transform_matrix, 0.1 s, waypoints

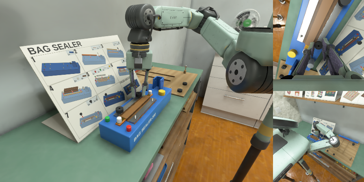R 554 54 89, 0 1 -100, 89 45 1, 22. Base. Camera 323 460 323, 46 -77 -45, -86 -51 0
matrix: -0.448 0.894 0.004 0.554 0.894 0.448 0.007 0.054 0.004 0.007 -1.000 0.089; gripper: 0.022
base: 0.000 0.000 0.000

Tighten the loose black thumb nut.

matrix: 0.480 0.877 0.008 0.554 0.877 -0.480 0.000 0.053 0.004 0.007 -1.000 0.089; gripper: 0.017
base: 0.000 0.000 0.001
